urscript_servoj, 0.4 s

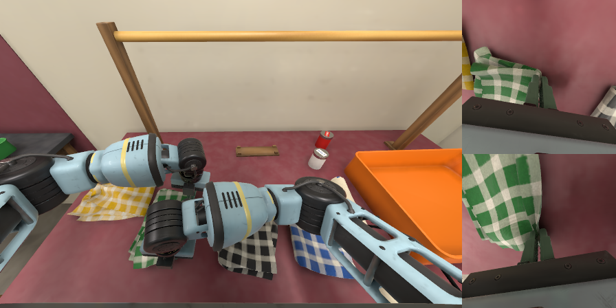R joints 92 -6 -90 101 63 -86 107, 303 159 818, 0 20 -98, -2 -98 -20, 6. L joints 104 29 -92 100 -107 94 -109, 483 143 816, 1 19 -98, -3 -98 -19, 4. Torso joints 402. Base. Head 0 45. Camera 197 0 1309, 71 0 -70, 0 -100 0
servoj([1.6025, -0.1110, -1.5673, 1.7655, 1.0930, -1.5049, 1.8623]) # right
rq_move(241) # right
servoj([1.8120, 0.5018, -1.6105, 1.7478, -1.8601, 1.6364, -1.9084]) # left
rq_move(246) # left
set_torso([0.402])
set_base([0.000, 0.000, 0.0000])
set_head([0.0014, 0.7816])

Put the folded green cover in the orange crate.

servoj([1.6041, -0.1120, -1.5649, 1.7648, 1.0959, -1.5070, 1.8615]) # right
rq_move(239) # right
servoj([1.8151, 0.5015, -1.6082, 1.7486, -1.8570, 1.6390, -1.9086]) # left
rq_move(253) # left
set_base([0.000, 0.000, -0.0001])
